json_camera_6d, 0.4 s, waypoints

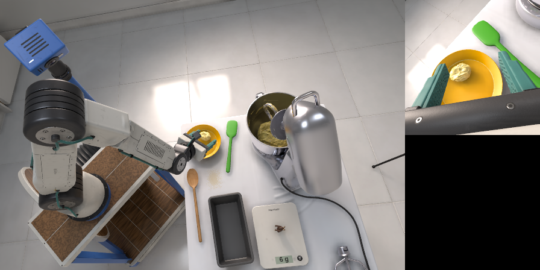R 12 11 1101, 52 -35 78, 81 50 -32, 69. Camera 1120, -14 -42 -90
{"arm": {"position": [0.012, 0.011, 1.101], "rotation": [0.276, -0.796, -0.538, 0.808, 0.495, -0.319], "gripper": 0.069}}

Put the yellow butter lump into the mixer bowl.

{"arm": {"position": [-0.011, 0.002, 1.164], "rotation": [0.178, -0.832, -0.525, 0.873, 0.379, -0.305], "gripper": 0.069}}
